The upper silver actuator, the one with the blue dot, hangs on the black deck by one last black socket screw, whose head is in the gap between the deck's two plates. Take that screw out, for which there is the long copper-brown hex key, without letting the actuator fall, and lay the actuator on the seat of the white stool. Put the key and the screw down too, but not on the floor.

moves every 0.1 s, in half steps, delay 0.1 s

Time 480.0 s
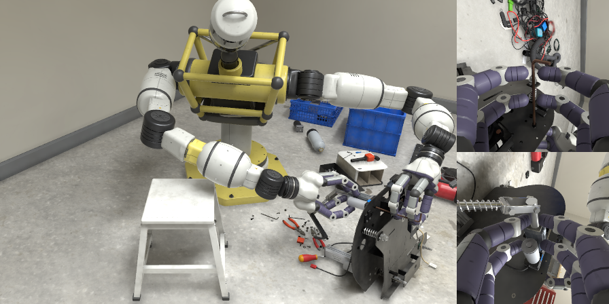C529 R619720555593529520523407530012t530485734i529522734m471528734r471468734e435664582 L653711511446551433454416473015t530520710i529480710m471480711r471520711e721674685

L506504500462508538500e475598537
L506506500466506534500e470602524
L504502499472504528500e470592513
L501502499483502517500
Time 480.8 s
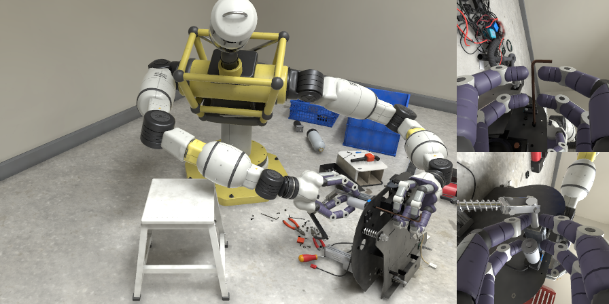C529 R619720555593529520522407530012t530485734i529522735m471528734r471468734e435664582 L653710511432512427480402503015t530520710i529480710m471480711r471520711e714696690

hold
Lt500495500i500505500m500505500r500495500
Lt500497500i500505500m500505500r500495500
Lt500497500i500505500m500505500r500495500
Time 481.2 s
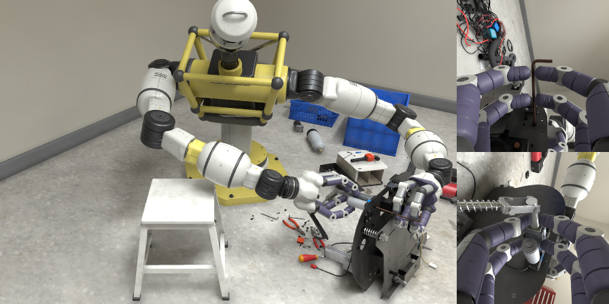C529 R619720555593529520522407530012t530485734i529522735m471528734r471468734e435664582 L653710511433512427480402502004t530514710i529485710m471485711r471516711e714696690

Lt500497500i500505500m500505500r500500499
Lt500496500i500499500r500500499
Lt500499499i500503498m500503498r500495497
Li500504497m500503497r500493497
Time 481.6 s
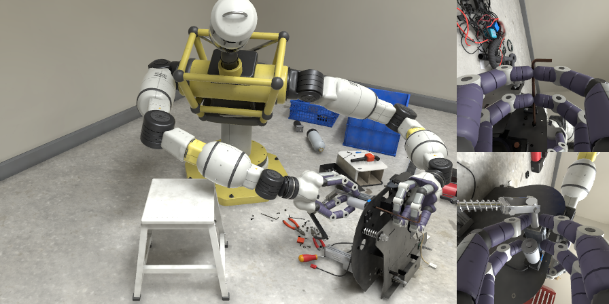C529 R619720555593529520522407530012t530485734i529522735m471528734r471468734e435664582 L653710511433512427480402502000t530511710i529488711m471490711r471515711e714696690

Lt500499498i500506497m500504497r500493497
Lt500498499m500504498r500493498
hold
L500498503508498492500i500506497m500505498e510472504
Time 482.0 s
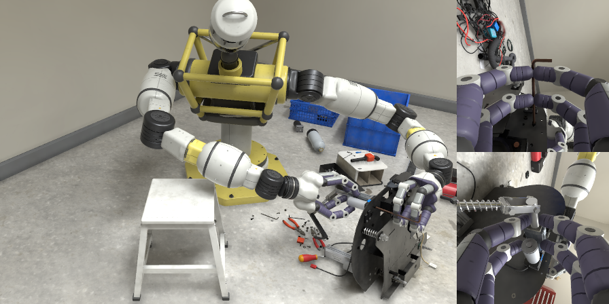C529 R619720555593529520522407530012t530485734i529522735m471528734r471468734e435664582 L653710511432512427480402502000t530511710i529488710m471490710r471513710e715696690

L500494508520496480500t500497499i500507497r500492497e521436504
L499490510527494470500t500497498i500508496m500506497r500491496e528408497
L494492506531494466500t500496498m500507496e528400480
L492496503533494468500t500496497i500508496m500508495r500491495e523412469
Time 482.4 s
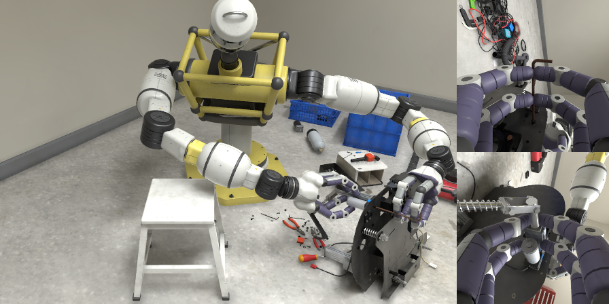C529 R619720555594529520522407530012t530485734i529523735m471528734r471469734e435665582 L654710512439535429465407485000t530511710i529489710m471490711r471512711e719681689

L492496503537494463500t500495497i500509495m500509494r500490494e518422451
L492496503542492458500m500510494e516420425
L490496501548492452500i500510495r500489494e511416393
L490498499550492451500t500494496i500510494m500511493r500488493
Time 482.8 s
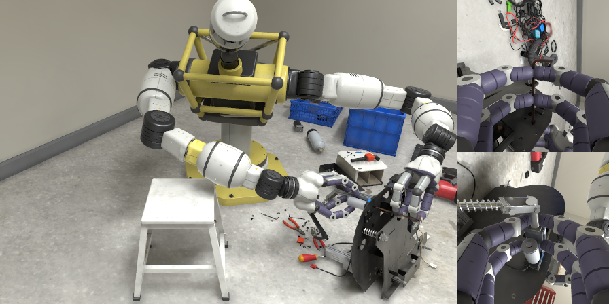C529 R619720555593529520522407530012t530485734i529523735m471528734r471469734e435665582 L654710512454563438448424462000t530511710i529489710m471490711r471512711e722669681

L490498499550492451500
L490500499547490451500t500493495i500512493m500512492r500486492
L490500499545490452500
L490502499544492453500t500492495i500513492m500514491r500485491
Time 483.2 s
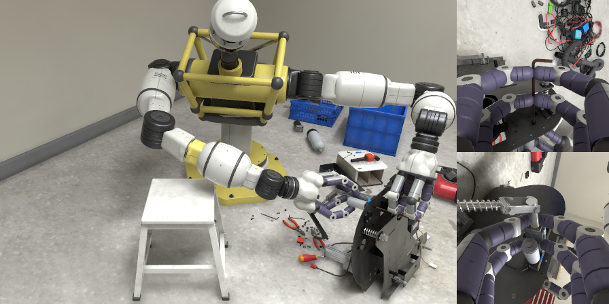C529 R619720555593529520522407530012t530485734i529522735m471528734r471468734e435665582 L655710513482590461433460438000t530511710i529489710m471490710r471513710e721654655

L490502499544494453500e445426343
L490502499544492453500t500491495i500514492m500515491r500484491e432424344
L490502499544492453500e420426349
L493504499544492453500t500490494i500515491m500516490r500483490e410438356
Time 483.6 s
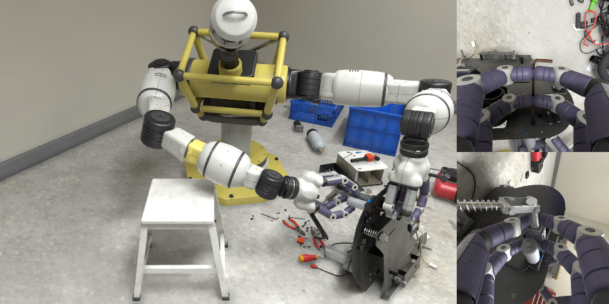C529 R619720555593529520522407530012t530485734i529522735m471528734r471468734e435664583 L655711513510599490431500427000t530511710i529489711m471490710r471513710e711640625

L493504499544492453500t500490493i500516490m500517489r500482490
L493504499544492451500
L492504500544494451500t500489492i500518489m500518488r500481489
L492506500538496456500e384466390
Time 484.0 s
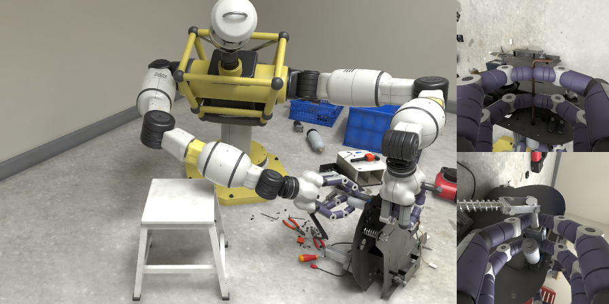C529 R619720555593529520522407530012t530485734i529522735m471528734r471468734e435665582 L656710514537590522442541429000t530511710i529489711m471490710r471513710e693630597

L493506501530498465500t500488492i500519488m500520487r500479488e398450421
L494502503516500476500i500520487m500520488
L496502504504502487500e473480484
Lt500487491i500521486m500521487r500478487
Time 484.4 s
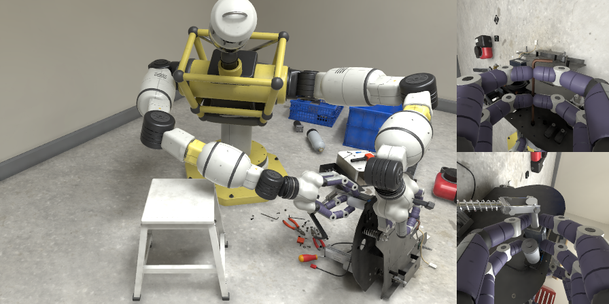C529 R619720555593529520522407530012t530485734i529522735m471528734r471468734e435664582 L656710514552576540455564438000t530511711i529489711m471490710r471512710e672622579

hold
Lt500488492i500519488m500519488r500480488
L497504506501502496500t500495497i500508496m500509496r500491496
L499504504503502494500t500501500i500499500m500499500r500501500e487490493
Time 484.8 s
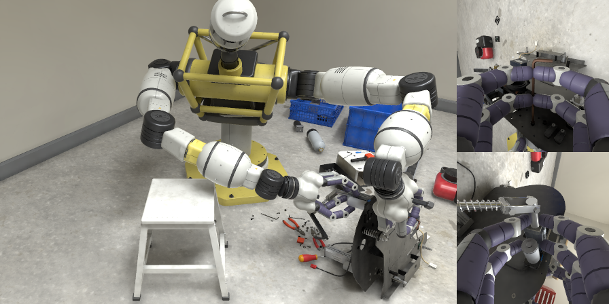C529 R619720555593529520522407530012t530485734i529522734m471528734r471468734e435664582 L656710514552575539455564438000t530511711i529489711m471490710r471512710e671622579

Lt500503500i500497500m500497500r500503500e490490496
Lt500505499i500495499m500495500r500505500
Lt500508500i500491500m500491500r500508500
Lr500508500
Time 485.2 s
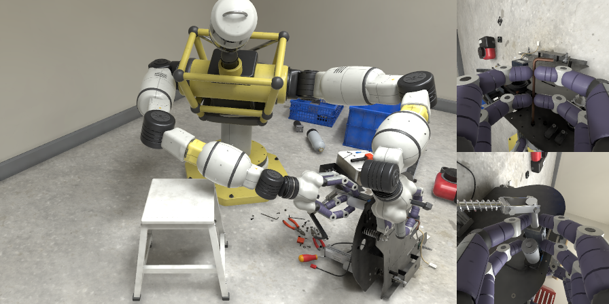C529 R619720555593529520522407530012t530485734i529522734m471528734r471468734e435664583 L655710514554574540456565439007t530517710i529484711m471485710r471517710e670620579

Lr500504500
hold
L504504501489502511500
L508510503473506527500
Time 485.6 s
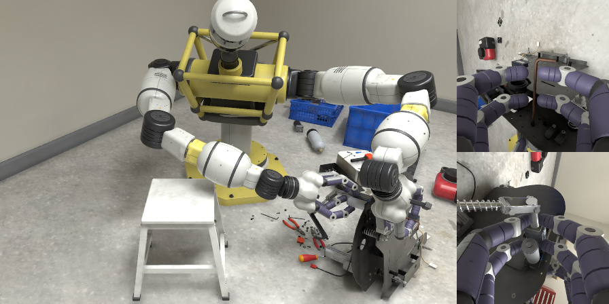C529 R619720555593529520522407530012t530485734i529523735m471528734r471469734e435664583 L655711514553576538454563438015t530520711i529480711m471480710r471521710e672620580

L513508504462508538500
L506502503459510541500
L504500501458508542500
L503498503459508544500
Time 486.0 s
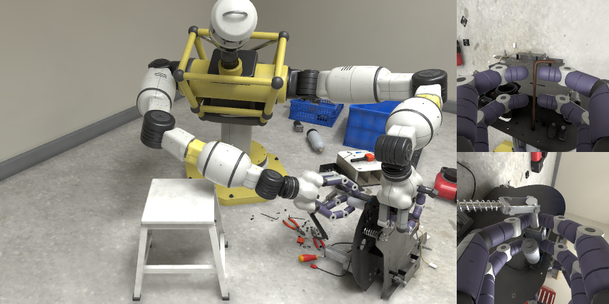C529 R619720555593529520522407530012t530485734i529522734m471528734r471468734e435664582 L656713514533594511437530428015t530521711i529479711m471480710r471521710e695625602

L506500503460508542500e597552634
L506500503460508542500r500499501
L503500503460508542500
L503500503460510542500r500499500
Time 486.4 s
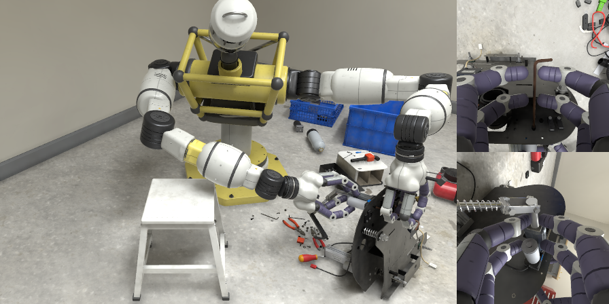C529 R619720555593529520522407530012t530485734i529522734m471528734r471468734e435665582 L655713513506598483430492429016t530521711i529479711m471480710r471521711e712637627

L500500503459510544500
L503502503459510544500
L504502504456510547500e535586651
L506502503455510545500
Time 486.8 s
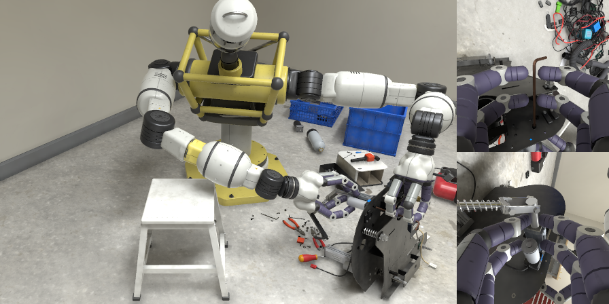C529 R619720555593529520522407530012t530485734i529523735m471528734r471469734e435664582 L654713512477588457433454442016t530521711i529479711m471480710r471520710e721655654

L507500504452510548500
L504502504449510551500
L506502503449510551500
L507500501453508547500
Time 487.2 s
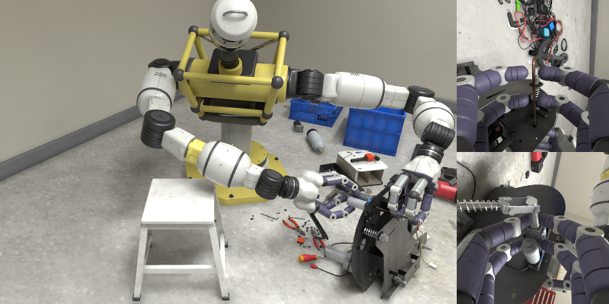C529 R619720555593529520523407530012t530485734i529522734m471528734r471468734e435664583 L653712511449558436450420468016t530521711i529479711m471480710r471520710e722670680

L507502501458506542500e480588562
L507504501460506540500e476594544
L506506500465506535500e472600528
L504502499469506531500e469600514
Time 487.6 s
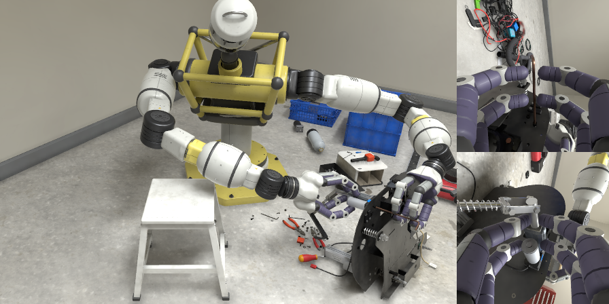C529 R619720555593529520523407530012t530485734i529522734m471528734r471468734e435664582 L653711511435524428472404493016t530521711i529479711m471480710r471520710e717687689

L501500499482504518500
hold
L500496500499500501500
L500500500
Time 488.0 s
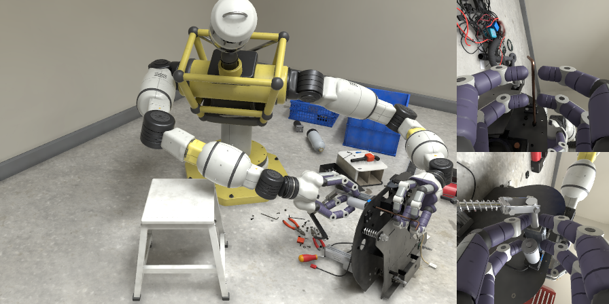C529 R619720555593529520522407530012t530485734i529522734m471528734r471468734e435664582 L653710511432512428480402502016t530521711i529479711m471480710r471520710e715696690

Lt500495500i500506499m500504500r500495500
hold
Lt500495500i500505500m500504501r500495500
Lt500496500i500505500m500504500r500495500
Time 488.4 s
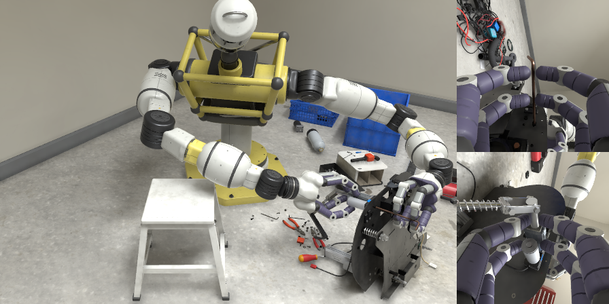C529 R619720555593529520522407530012t530485734i529522734m471528734r471468734e435664582 L653710511432512427480402502005t530516711i529485710m471483710r471516711e715696690

Lt500496500i500505500m500505500r500495500
Lt500496500i500501500m500505500r500500499
Lt500496500m500505500r500501499
Lt500500499i500504498m500502499r500496498
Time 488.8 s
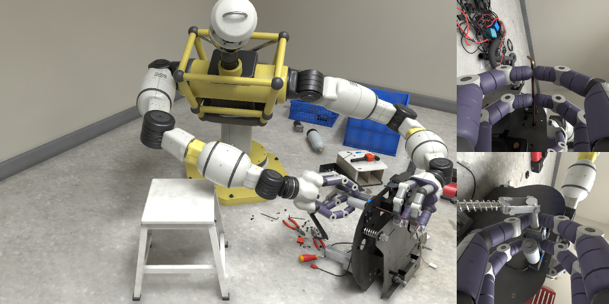C529 R619720555593529520522407530012t530485734i529522734m471528734r471468734e435664582 L653710511432513427480402502000t530511711i529487711m471488711r471514711e715696690

Lt500500498i500506497m500502498r500494498
Lt500498498i500507497m500503497r500493498
Lm500503498
L500502500501498499500i500507497m500504498r500492497
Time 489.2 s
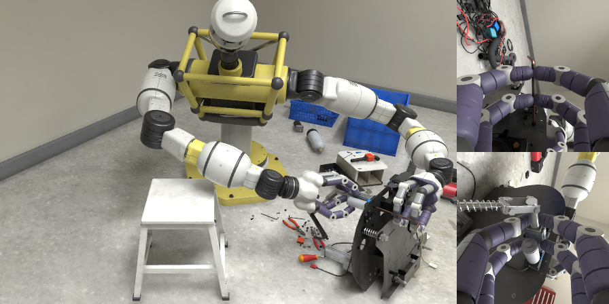C529 R619720555593529520522407530012t530485734i529522734m471528734r471468734e435664582 L653710511432513428480402502000t530511710i529488711m471490709r471513710e715696690

L500498506511496489500t500497498e513462507
L500492511521496476500t500496498i500508496m500505498r500491497e523428506
L497490508528494469500i500509495m500506497r500491496e528404494
L494494506531494466500t500495497i500509495m500507495r500491495e525406477
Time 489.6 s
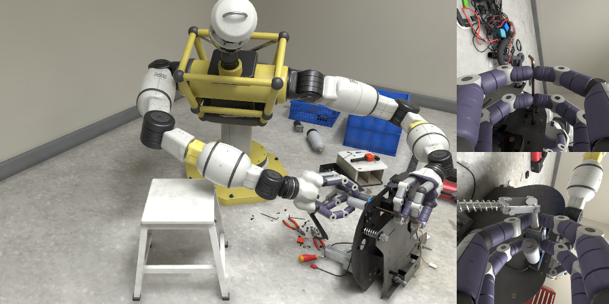C529 R619720555593529520522407530012t530485734i529522734m471528734r471468734e435665582 L654709512437529428469406489000t530511710i529489711m471489711r471512711e718684690

L492498503534494466500m500508495r500491495e521416462
L493498501538494462500i500510494m500509494r500490494e518418442
L492498500545492455500t500494496i500511494r500489493
L490496499547492451500m500510493r500488493
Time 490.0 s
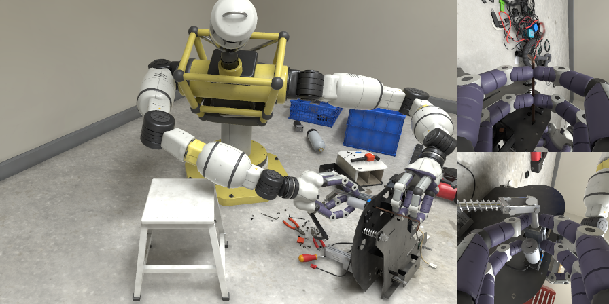C529 R619720555593529520522407530012t530485734i529522734m471528734r471468734e435665582 L654710512452561437449422463000t530511710i529489710m471490710r471512711e722667680

L490496499548492449500
L493500499550492451500t500493495i500513493m500511492r500487492
L492500497548492452500
L492500497545492452500t499492495i500514492m500512492r500485492
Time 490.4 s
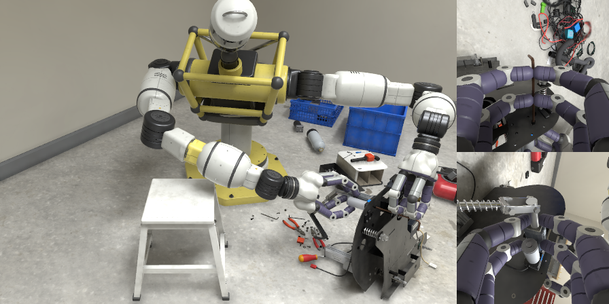C529 R619720555593529520522407530012t530485734i529522735m471528734r471468734e435665583 L654711513480589460433457439000t530511710i529489711m471490710r471512710e721652652

L492500497544492453500
Re508482497 L493502499544492453500t500491494i500515491m500514491r500484491e439426346
L493502499544492453500
L493500499544492453500t500490493i500517490m500515490r500483491
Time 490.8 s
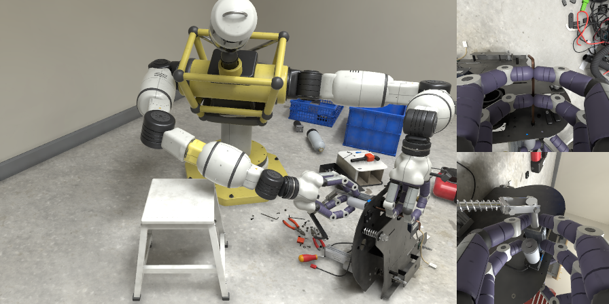C529 R619720555593529520522407530012t530485734i529522735m471528734r471469734e435664582 L655711513504599484431492428000t529511710i529489711m471490710r471512710e714643630

L493502499542494452500
L493504499544494453500t500489493i500518489m500517489r500482490e397448363
L493504499544492451500
L493506499545494452500t500488492i500519488m500518488r500480489
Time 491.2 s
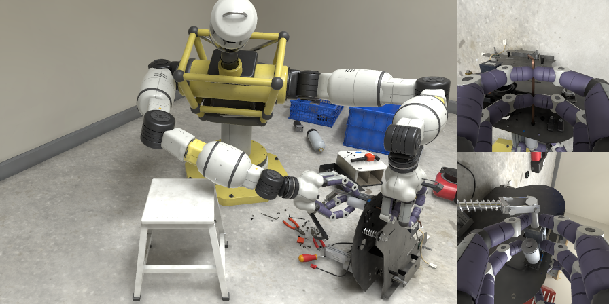C529 R619720555593529520522407530012t530485734i529522734m471528734r471468734e435664582 L655711514536591520441538429000t530511710i529489711m471490710r471512710e691629595

L493506499537496458500e390466401
L496506501527498468500t500487492i500520487m500519487r500479488e405448431
L496500504511500480500
L499500504t500487491i500522486r500478487
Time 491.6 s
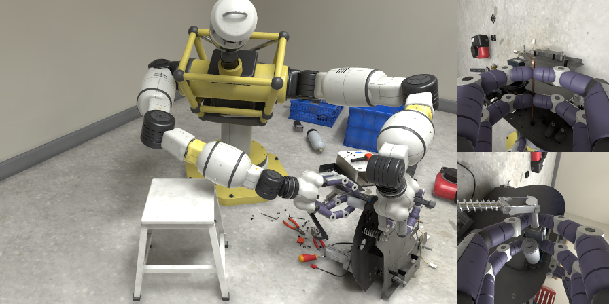C529 R619720555593529520522407530012t530485734i529522734m471528734r471468734e435664583 L656710514552576539455563437000t530511711i529489711m471489710r471512710e672622580

Lt500486490m500521486r500478486
L499502504499504499500i500523485r500477486
Lt500490494i500517490m500516491r500483491
Re504484499 L499502504501502496500t500497498i500505497m500505497r500495497e493492496
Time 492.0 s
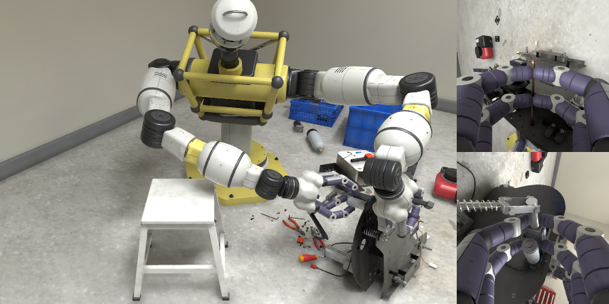C529 R619720555593529520522407530012t530485734i529522734m471528734r471468734e435664583 L656710514552576539455563437000t530511711i529489711m471489710r471512710e672622580

L499502504503502494500t500501500i500499500m500499500r500501500e487490493
Lt500504500i500496500m500497500r500503500e487488493
Lt500506500i500493500m500494501r500506501
Lt500508500i500491500m500491501r500509501
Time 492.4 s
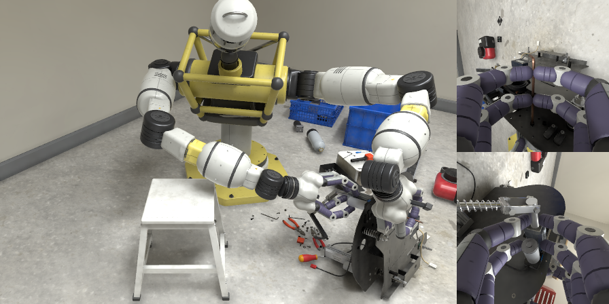C529 R619720555593529520522407530012t530485734i529522734m471528734r471469734e435664582 L656711514554574540456565439001t530514711i529487711m471487710r471513710e670620578

Li500494500
Lm500496500r500503500
Lm500499500
L504504501492502508500
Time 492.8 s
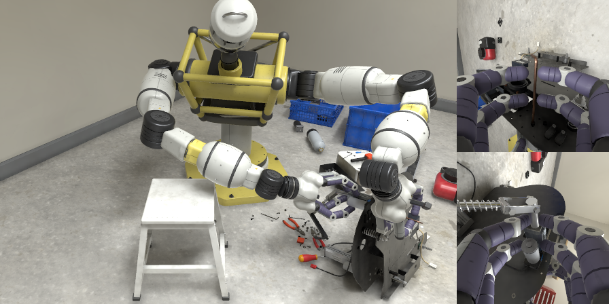C529 R619720555593529520522407530012t530485734i529522734m471528734r471468734e435664582 L655710514555574539456565439015t530521711i529480711m471480711r471521711e670620579

L508510503476506524500
L511508503465508535500
L508504503459508541500
L504500501459508544500
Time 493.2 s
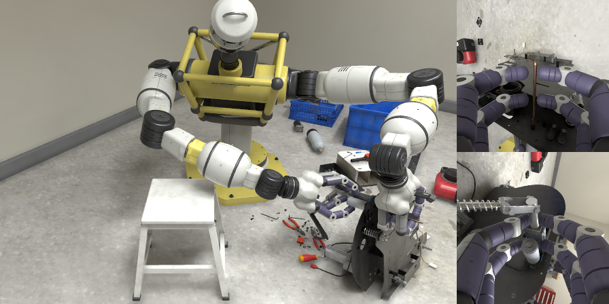C529 R619720555593529520523407530012t530485734i529522734m471528734r471468734e435664582 L656712514543587523444546431015t530521711i529480711m471480711r471521711e682621589

L506498503459508544500
L506500503459508544500e602556633
L504502504460508542500
L503500503460508542500
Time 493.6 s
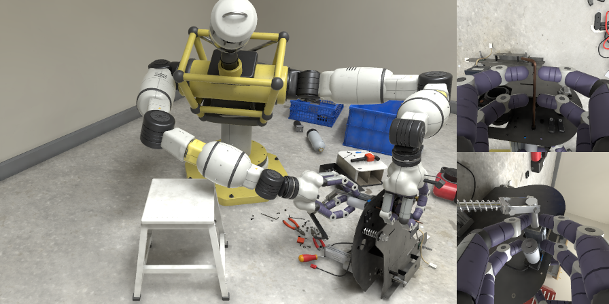C529 R619720555593529520522407530012t530485734i529522734m471528734r471468734e435664582 L655713513514599491431503428015t530521711i529480711m471480711r471521711e708632620

L504502504462510541500
L503502503460510540500
L503502503458508542500
L503504503458508545500e537586650
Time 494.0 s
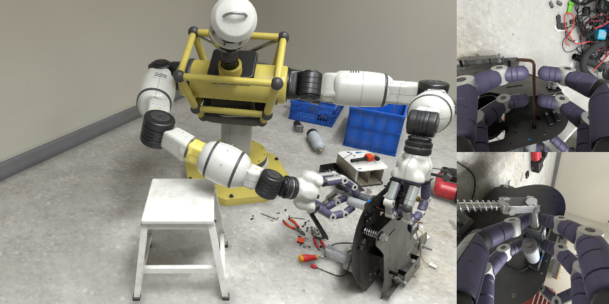C529 R619720555593529520523407530012t530485734i529522734m471528734r471468734e435664582 L654713512487592464431465437015t530521711i529480711m471480711r471521711e719650646

L506502503456510547500
L506500503452512548500e515572651
R499500499 L506506506449510551500
L508506506449510551500e493586623
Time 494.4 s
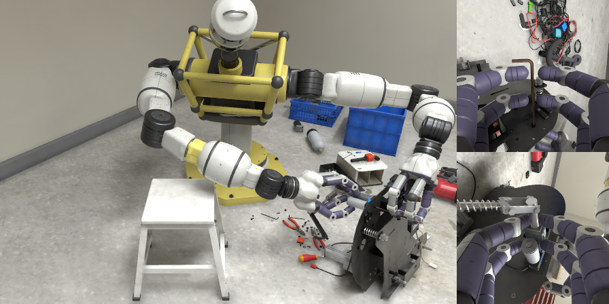C529 R619720555594529520522407530012t530485734i529523735m471528734r471469734e435664582 L653713511457569441443429458015t530521711i529480711m471480711r471521711e722664673

L508496503452508548500
L507502501458508542500e480592565
L504508501460508540500e477590545
L506506500463506537500e472600531
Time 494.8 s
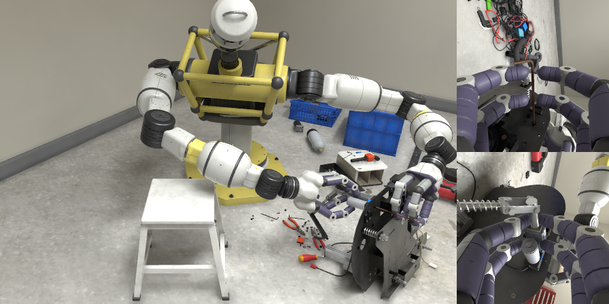C529 R619720555593529520523407530012t530485734i529522734m471528734r471468734e435664582 L653711511438534429465407486015t530521711i529480711m471480711r471521711e719681688

L504502499469504531500e469600517
L501502499479504521500e476572507
hold
hold
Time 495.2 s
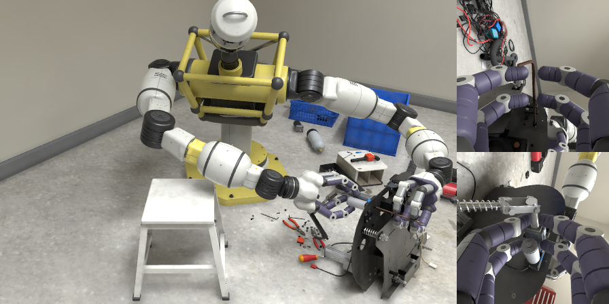C529 R619720555593529520523407530012t530485734i529522734m471528734r471468734e435664582 L653710511432512427480402503015t530521711i529480711m471480711r471521711e715696690

hold
hold
hold
Lt500494500i500505500m500505500r500495500
hold
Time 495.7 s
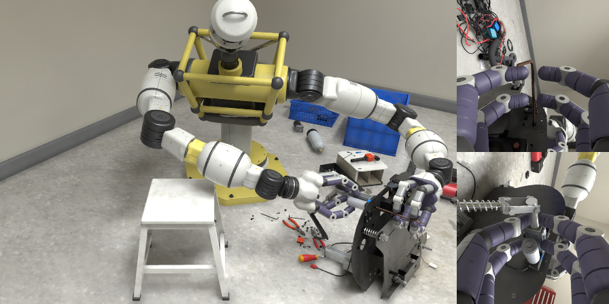C529 R619720555593529520522407530012t530485734i529522734m471528734r471468734e435664582 L653710511432513427480402502013t530519711i529481711m471481711r471520711e715695690

Li500505500m500505500r500495500
Lt500496500i500506500m500505500r500495500
Lt500496500i500505500m500505500r500495500
Lt500496500i500501500m500505500r500500499
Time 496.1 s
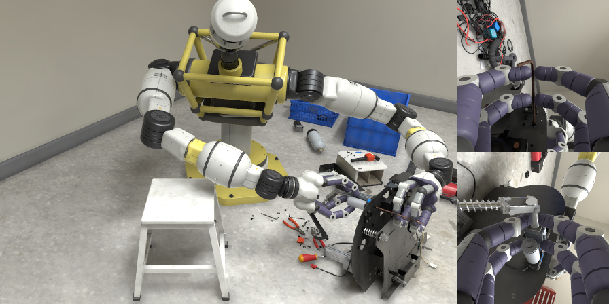C529 R619720555593529520522407530012t530485734i529522734m471528734r471468734e435664582 L653710511432513427480402502000t530513711i529487712m471487711r471514711e715695690

Rt499520491i501455473m501468488 Lt500500499i500504498m500502499r500497498
Lt500494495i500514492m500510493r500487492
Lt500496496i500511494m500508494r500490495
Lt500497498i500508496m500505497r500492497
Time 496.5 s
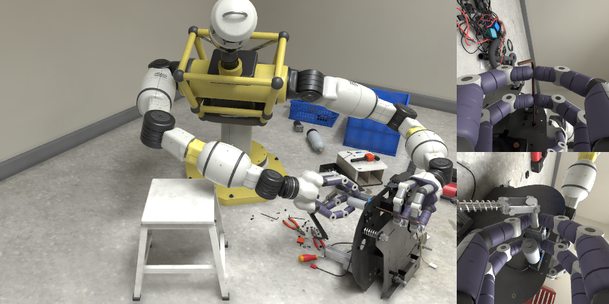C529 R619720555593529520523407530012t529485734i529522734m471528734r471468734e435664582 L653710511432513427480402502000t530511710i529489710m471490709r471513710e715695690

Lt500496497i500508495m500506496r500492496
L501500501504498496500r500491496e503492503
L501496507514496486500t500495497i500509495m500507496r500490496e514456506
L501492510523494475500i500510494m500508495r500489495e524422501
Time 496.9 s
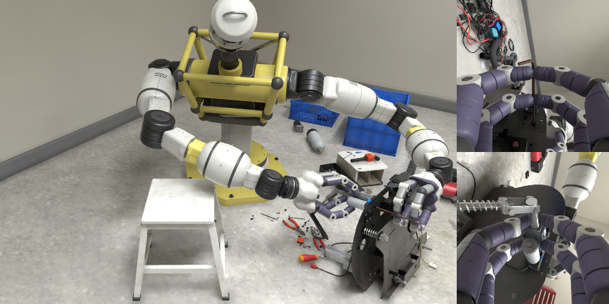C529 R619720555594529520522407530012t529485734i529522734m471528734r471469734e435664582 L654710511434518427477403497000t530512710i529489710m471490709r471513710e716692691

L497490508530494468500e528402489
L493496504534496466500t500494496i500511494m500510493r500489493e527404473
L492496503535496465500e520422455
L492498503540496460500t500493495i500512493m500512492r500488492e517422435
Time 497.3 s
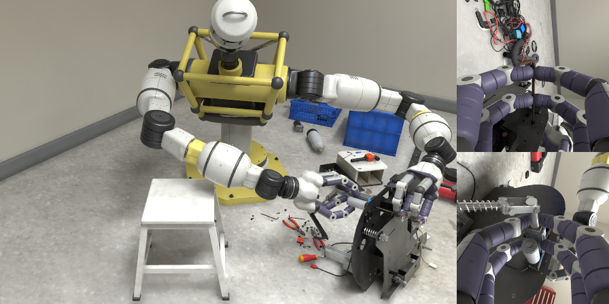C529 R619720555594529520522407530012t529485734i529522734m471528734r471469734e435664582 L654710512445547431458413475000t530512710i529489710m471490710r471512710e721675686

L490496501545494455500e514414407
L490498499550492451500t500492495i500513493m500512492r500486491e507416377
L492498500550492451500
L492498500548492452500t500491495i500514492m500514491r500484491
